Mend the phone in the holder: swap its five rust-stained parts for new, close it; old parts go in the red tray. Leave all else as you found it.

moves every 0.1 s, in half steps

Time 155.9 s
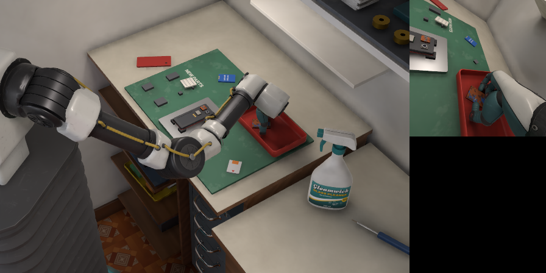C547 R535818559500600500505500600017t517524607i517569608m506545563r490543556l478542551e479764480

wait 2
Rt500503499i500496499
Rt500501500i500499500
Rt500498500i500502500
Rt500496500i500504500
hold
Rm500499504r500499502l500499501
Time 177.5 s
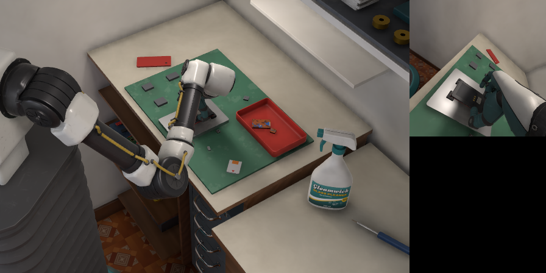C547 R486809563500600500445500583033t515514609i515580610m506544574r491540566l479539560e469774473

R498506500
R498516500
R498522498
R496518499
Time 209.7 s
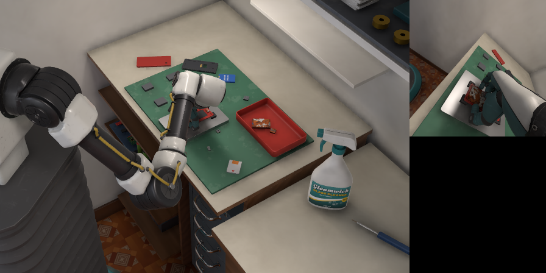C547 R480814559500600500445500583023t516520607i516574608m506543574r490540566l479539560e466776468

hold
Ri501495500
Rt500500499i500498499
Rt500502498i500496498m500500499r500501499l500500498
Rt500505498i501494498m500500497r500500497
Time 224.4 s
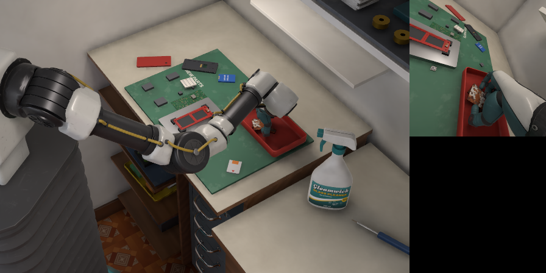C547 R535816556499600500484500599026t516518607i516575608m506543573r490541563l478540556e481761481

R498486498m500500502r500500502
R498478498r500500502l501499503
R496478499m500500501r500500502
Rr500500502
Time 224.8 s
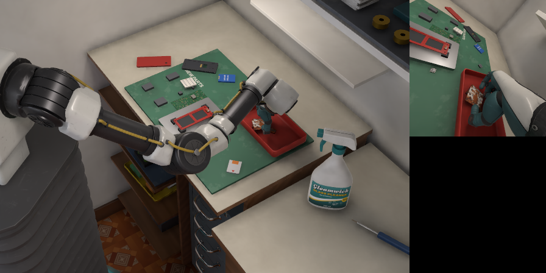C547 R535813556500600500484500599026t516518607i516575608m506543574r490541565l479539559e482760480

Rr500499501
hold
hold
R486476504500512498500t501512500i501488500
R471460508500524498500
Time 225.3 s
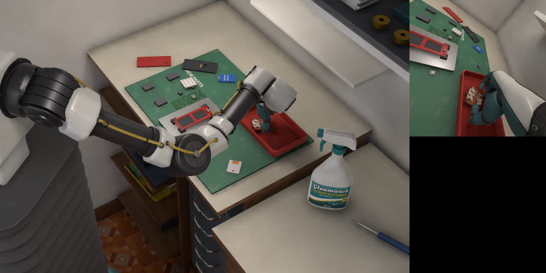C547 R534811557500600500488500599018t517523607i517569608m506544574r490540566l479539559e482760479

R448466515500544498500i502488500
R428484520500558500500i501495500
R413494526500568502500t500504500
R407490529502574502500t500495499i500498499
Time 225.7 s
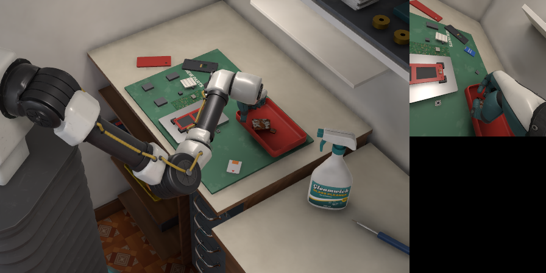C547 R521808561500600499525501597006t517531607i518562608m506544574r490540566l479539559e476767469

R405492532502578500500t500495500i500499500
R407496531500582500500t500500499
R415500528500574500500i500498499m500500499r500500499
R427504525498566500500t500501500i499500500m499500500r499500500
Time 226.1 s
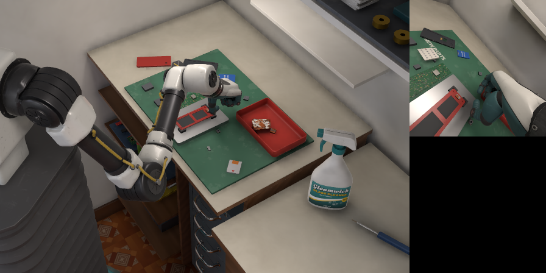C547 R504808566500600501569500573006t517530606i518560607m506544574r490540566l479539559e456782478

R442506520498550500500t501500500i500499500r500500501
R458508514498538500500t500502499i500498499m500500499r500500499l500500499
R475504508498522498500t500503500i500501500m501500500r501500500l500500501
Ri500499499r500500499l501500500
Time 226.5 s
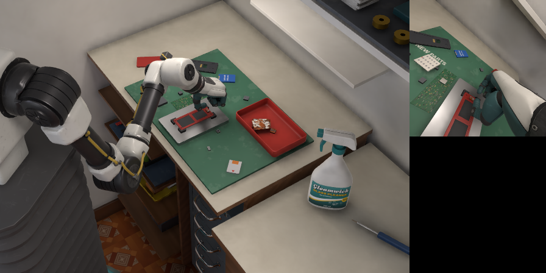C547 R497809569500600500584500555005t518532606i518560607m507543573r490540565l479539559e440787488

Rt500500501i500501501m500500501r500500501l500500501
Rt500501500
Rt500501500
Ri500501500
hold
R496498503
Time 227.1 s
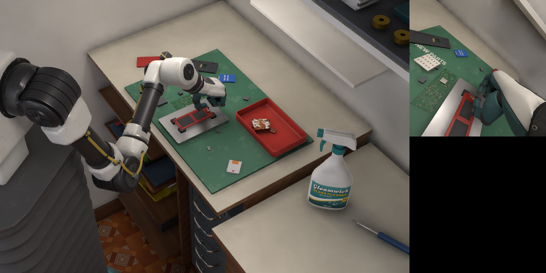C547 R497809568500600500584500555004t518533606i518561608m506543574r490540566l478539560e440787489

hold
hold
hold
R498506500
R498516498
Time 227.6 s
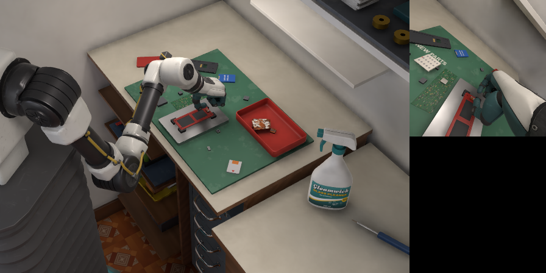C547 R497810569500600500584500555004t518533606i518561608m506543574r490540566l478539560e439787489

R498522498
R498518498
R498512500
R498508500
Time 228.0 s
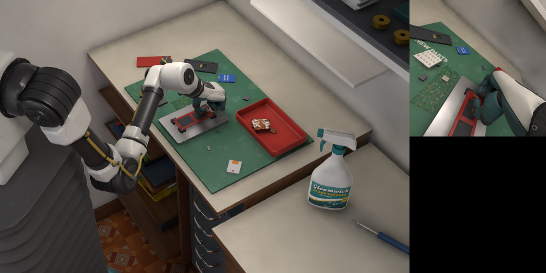C547 R497814569500600499584500555004t518533606i518561608m506543574r490540566l478539560e439788488

hold
hold
hold
Rt500505500i500495500
hold
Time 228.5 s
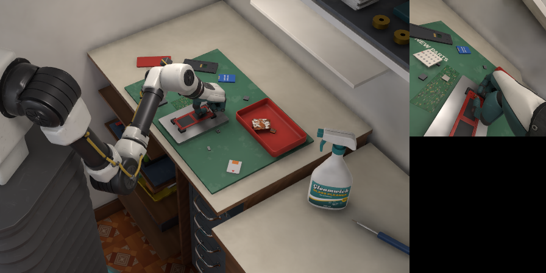C547 R497814569500600500584500555003t518534606i518560608m506543574r490540566l478539560e438788488

Ri500495500
Rt500497500i501495500
Ri501495500
Rt500498499i500499499
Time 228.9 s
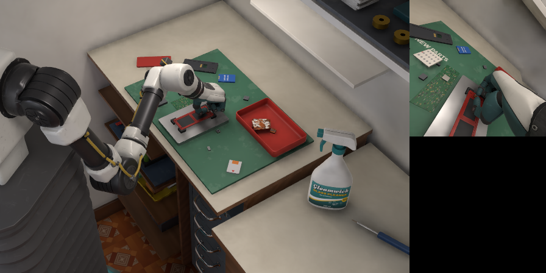C547 R497814569500600500584500555000t517534606i519554608m506543574r490540566l478539560e438788488

Rt500504498i500498498m500500499r500500498l501500498
Rt501506498i501497498m500500497r500500497l501500497
Rr500500497
Ri501496498m500500497r500500497l501500497
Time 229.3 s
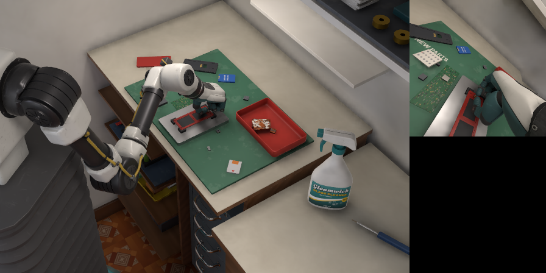C547 R497814569500600500584500555000t518536606i520553608m506544572r490540564l479539557e438788488

Rt500505498m500500497r500500497
R498496500i500495498m500500497r500500497l501500498
R498492500m500500497r500500497l500500498
R498486500m500500497l500500498
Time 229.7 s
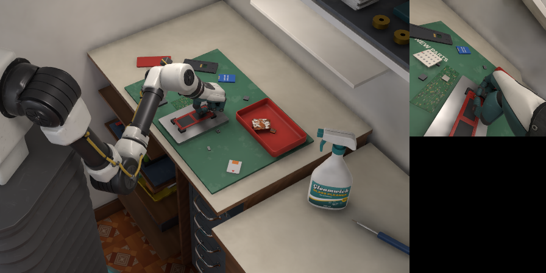C547 R497814569500600500584500555000t517536606i519553608m506544569r490540561l480539555e438788488

R498480498i501495497m500500497r500501497l500500498
R498474498
R498474498m500500497l500501498
R498480500
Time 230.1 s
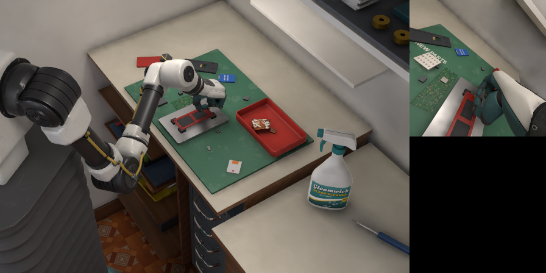C547 R497811569500600500584500555000t517536606i519553608m506544565r491541558l479539553e439788489

Rm500501498r499501499
hold
Rr499501499l500501499
hold
R510496499500504500500
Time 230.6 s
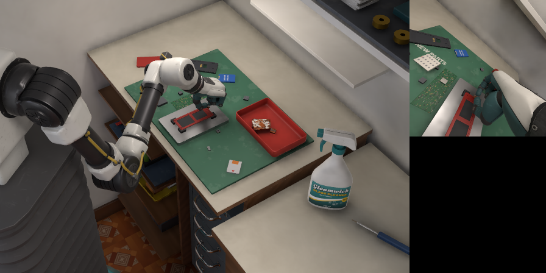C547 R497809569500600500584500555000t517536606i519553608m506545563r490542556l478541551e440787489

R534494497502510500500r500502499l500501500
R564494497502520500500
R594492497500528500500
R610492494500534500500
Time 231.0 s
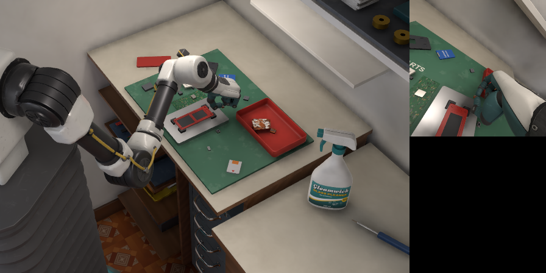C547 R510809568500600500590500543000t517536606i519553608m506545563r490543556l478542551e447784490

R618490493500536500500
R608498493500534500500
R586508496500526498500
R556524496500518498500
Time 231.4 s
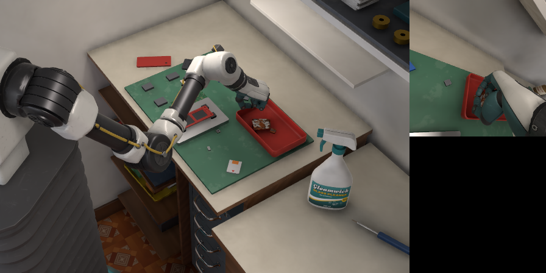C547 R530810567499600500597501524000t517536606i519553608m506545563r490543556l478542551e458777497

R528532498500510498500
R512532498
R504526499502502498500
R502518498
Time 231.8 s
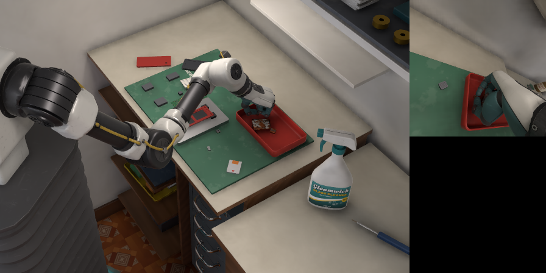C547 R533816567500600500598500520000t517536606i519553608m506545563r490543556l478542551e459776499

R500512498
R500506500500500500500
R498502500
hold
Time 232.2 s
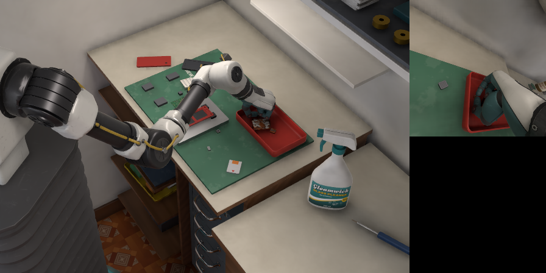C547 R534818567500600500598500520000t517536606i519553608m506545563r490543556l478542551e459776499

hold
hold
hold
hold
R495496497
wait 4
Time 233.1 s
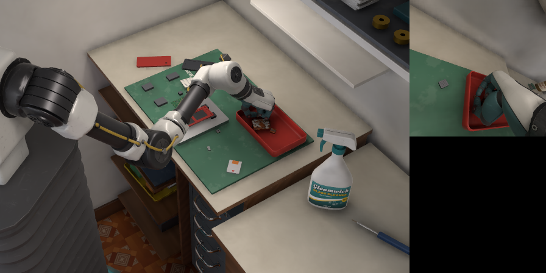C547 R533818567500600500598500520000t517536606i519553608m506545563r490543556l478542551e459776499

Rt501504498i500496497
Rt500501499i500499499
Rt500499500i500501500
Rt500497500i500504500
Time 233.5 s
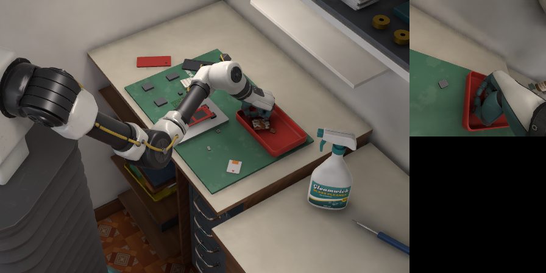C547 R533818567500600500598500520000t517535606i519553608m506545563r490543556l478542551e459776499

Rt500494500i500506500
Rt500497500i499508500m500499505r500498504l501498504
R498496500i499505500m500498507l500499503
Rt500501500m500499509r500498507l501498506
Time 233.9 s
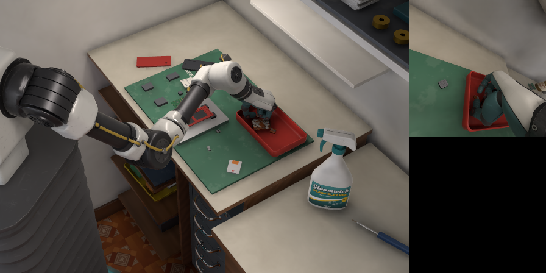C547 R534818567500600500598500520005t517531606i518561608m506543568r490541559l478540554e459776499

Rr500499504l500499503
R498494498m500501504r500500504l500500503
R498490498r500500502l500500502
R498482498r500500502
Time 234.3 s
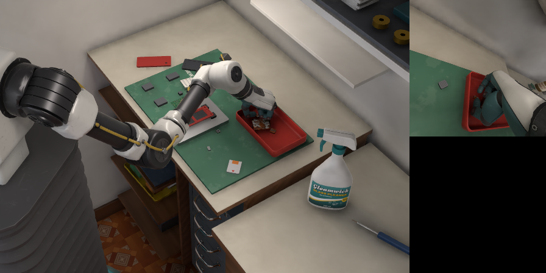C547 R534818567500600500598500520005t517532606i518562608m507543573r490541564l478540558e459776499

R496474499r500500502
R491462493m500500501l501500501
R484454484r500499501
R463460465500498500500
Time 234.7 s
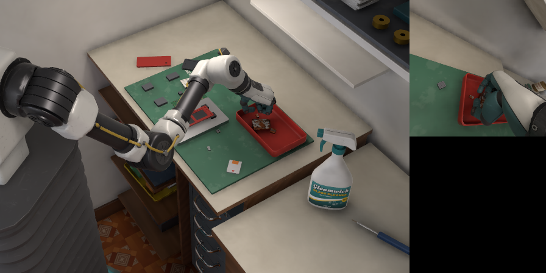C547 R532811565500600500598500520005t517532606i518562608m507543574r490540566l479539559e460776497

R440474444500496500500
R421490428500494500500
R416498423500492500500
R414506423498492500500
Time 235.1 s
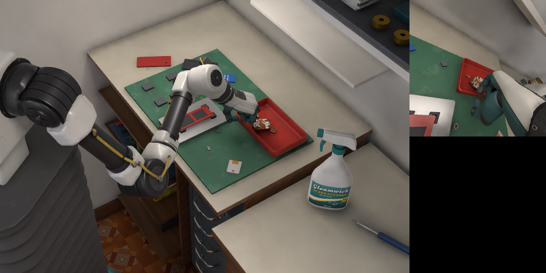C547 R520809554501600501597499523005t517532606i518562608m507543574r490540566l479539559e457782480

R415514425498492502500
R421516430500494502500
R431516437500494502500
R445514451
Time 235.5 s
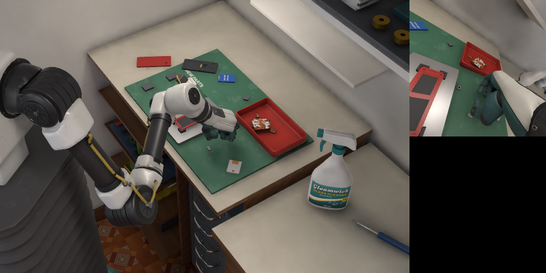C547 R504812539500600501596500528005t517532606i518562608m507543574r490540566l479539559e451784461

R456512464498496500500
R468508474
R475506481
R484502490
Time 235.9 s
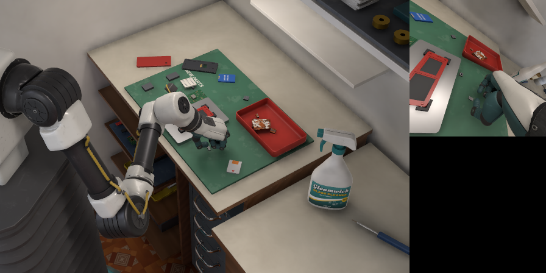C547 R498814534500600500596500530005t517532606i518562608m507543574r490540566l479539559e447784453

R492500497
R498498500
hold
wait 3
R499498504
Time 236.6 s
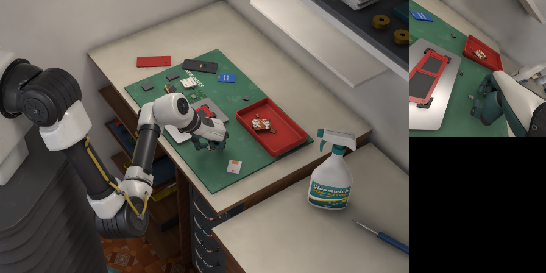C547 R498815534500600500596500530005t517532606i518562608m507543574r490540566l479539559e447784452

hold
hold
hold
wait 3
R497508507500496500500
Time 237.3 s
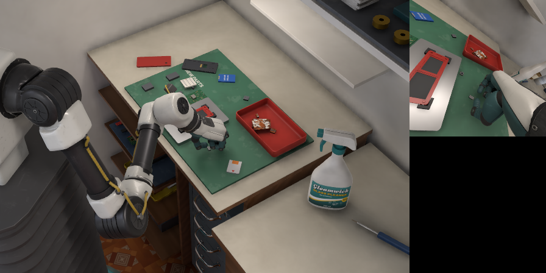C547 R498815534500600500596500530005t517532606i518562608m507543574r490540566l479539559e447784453

R495516511500494500500
R495520509
R497516505
R498512502
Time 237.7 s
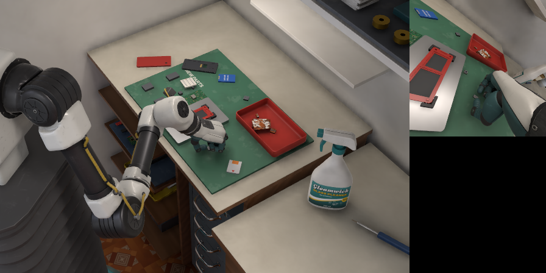C547 R498819535500600500595500532005t517532606i518562608m507543574r490540566l479539559e445785454

R498510502
hold
hold
hold
Rt500505500i500495500
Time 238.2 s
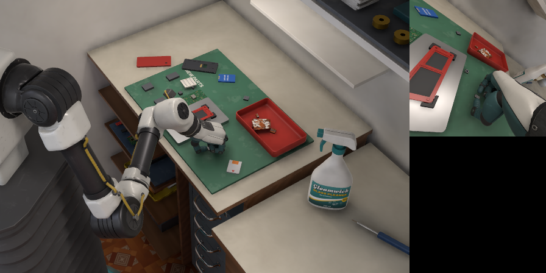C547 R498820535500600500595500532005t517532606i518562608m507543574r490540566l479539559e444785454

hold
hold
Ri501495500
Ri501495500
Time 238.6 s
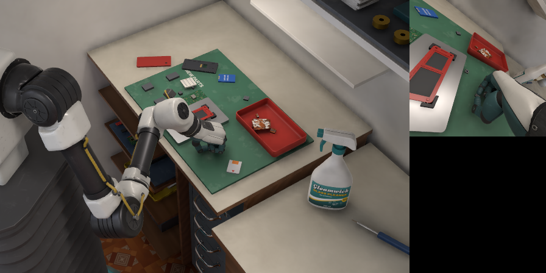C547 R498820535500600500595500532000t517537606i519556608m507543574r490540566l479539559e444785454

Rt501496500i501495500
Rt501499499i500499499
Rt501502498i500498498m500500498r500501499l500500499
Rt500504498m500500497r500500497l500500497
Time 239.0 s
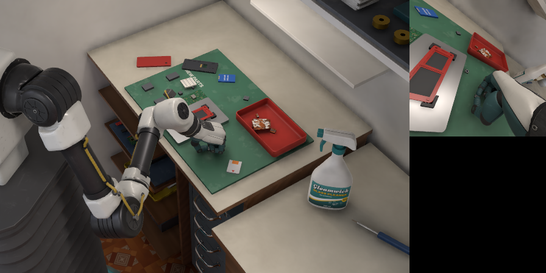C547 R498820535500600500595500532000t518536606i519554607m507544573r490540565l479540559e444785454

R498494500t500504499i500497499m500500497
R500488500t500504499i501496498m500500497r500500497
R500482502m500500497r500500497l501501498
R498478502t500505498i501495497m500500497l501501498
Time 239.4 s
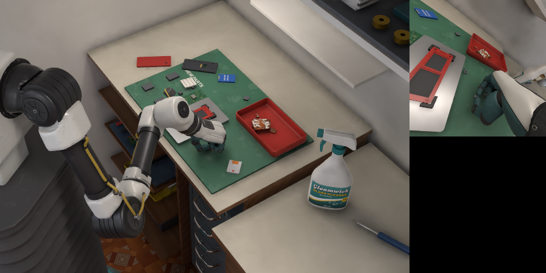C547 R498818535500600500595500532000t518536606i519554608m507544569r490540561l479540555e445785453

R498474502i501495498m500500497r500500497l501501498
R498478502m500500497l500500498
R498486502m500500497r500501497l500500498
hold
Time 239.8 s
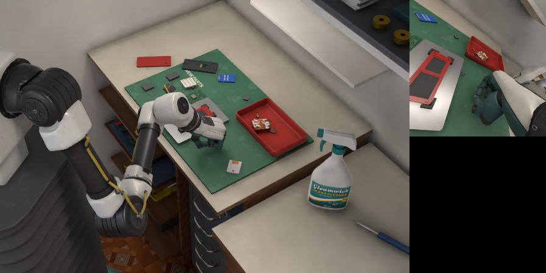C547 R498815535500600500595500532000t517536606i520553608m507544566r490540558l479541553e446784454

Rt501505498m500500497r500501498l500501498
hold
R499496504
R499492520502496500500m500501499r499501499
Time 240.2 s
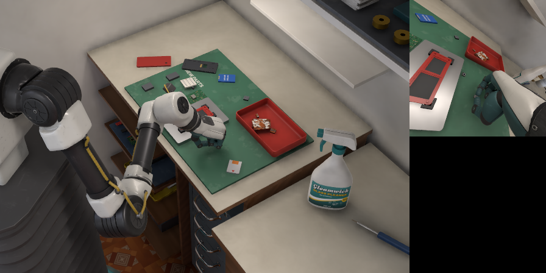C547 R498815536500600500595500532000t517536607i520553608m507544563r490541557l478541551e446785454

R498486541504494501500
R498480569507490503500
R496480589508488503500r500502499
R496482602510484503500
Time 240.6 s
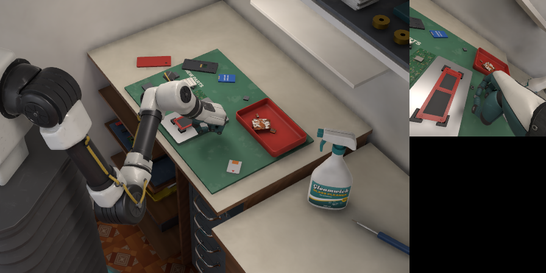C547 R497812549498600505592500539000t517536607i520553608m507545563r490543556l478542551e444787465

R496488600508484503500
R498492585508488503500
R498494569507490503500
R497498547507492503500
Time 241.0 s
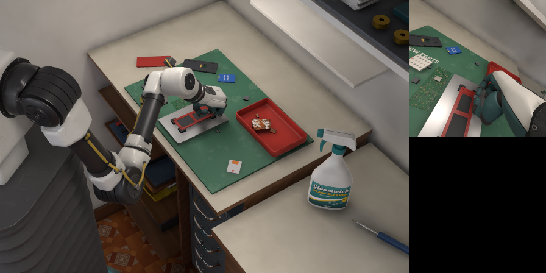C547 R497811565495599509589500546000t517536607i520553608m507545563r490543556l478542551e442788480

R497502535
R497508523
R498508514502498500500
R497504508
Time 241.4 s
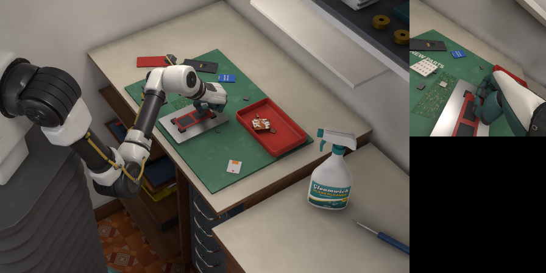C547 R497812569494599510588500548000t517536607i520553608m507545563r490543556l478542551e441788485

hold
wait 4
R498496498
hold
hold
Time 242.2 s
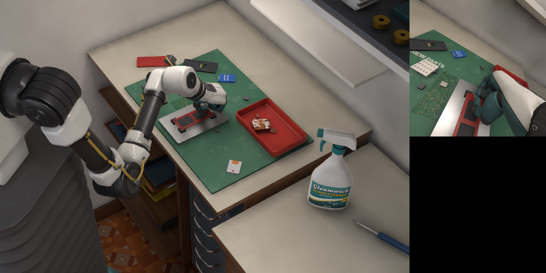C547 R497813569494599511588500548000t517536607i520553608m507545563r490543556l478542551e441788484

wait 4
R498498500498500502500
R498500498497500505500
R500502498
R500504498
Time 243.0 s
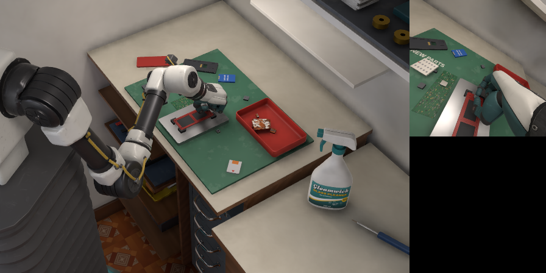C547 R497813569492599510588502548000t517536607i520553608m507545563r490543556l478542551e442788485

R498502500
R496502501
hold
R498500500
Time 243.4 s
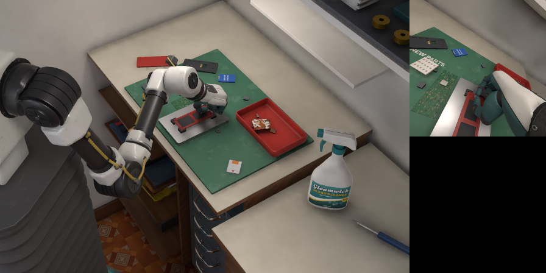C547 R497814569492599509588502548000t517536607i520553608m507545563r490543556l478542551e441788485

hold
Rt502505497i500496497
R498498498
hold
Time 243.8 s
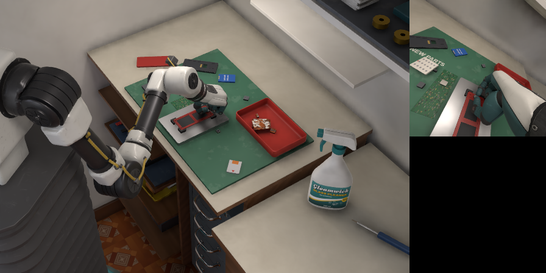C547 R497814569492599509588502548000t518536607i519553608m507545563r490543556l478542551e441788485

R497496496
hold
hold
R498496500
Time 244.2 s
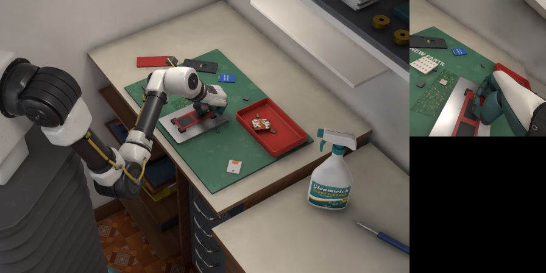C547 R497814568492599509588502548000t519536607i519553608m507545563r490543556l478542551e441788484

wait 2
Rt500503499i500498499
Rt499500500i500499500
Rt500498500i500502500
Rt500495501i499505500
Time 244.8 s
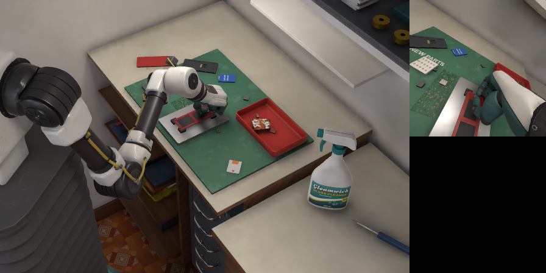C547 R497814569492599509588502548000t518535607i519553608m507545563r490543556l478542551e441788484

Rt500496500i499507500m500500501r500499501l500500501
Rt499499500m500499505r500498504l500500503
Rm500498507r500499503l500499503
Rm500498508r500498506l501498505
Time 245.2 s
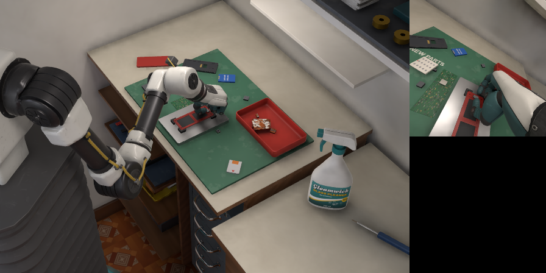C547 R497814569492599509588502548004t518532607i518560608m507543567r490542559l478541553e441788484

Rm499500506r500499504
Rm500500502r500500504l500500503
R498496500m500501502r500500502l500500502
R498492500r500500502l500500502
